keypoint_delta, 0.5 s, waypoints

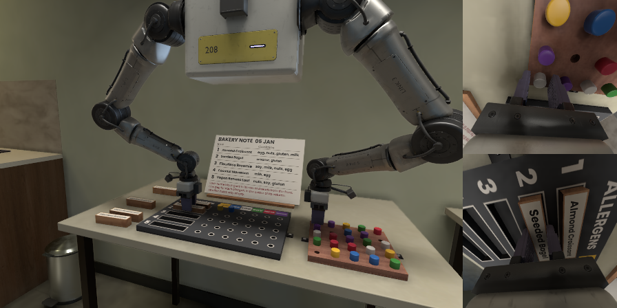R -154 353 889, 0 100 0, 32 0 95, 25. L 303 349 792, 0 100 0, -32 0 -95, 34. Camera 372, 0 16 99, 100 -2 0

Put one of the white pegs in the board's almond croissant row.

R500503500508500523493500477 L500506500506501520492500480
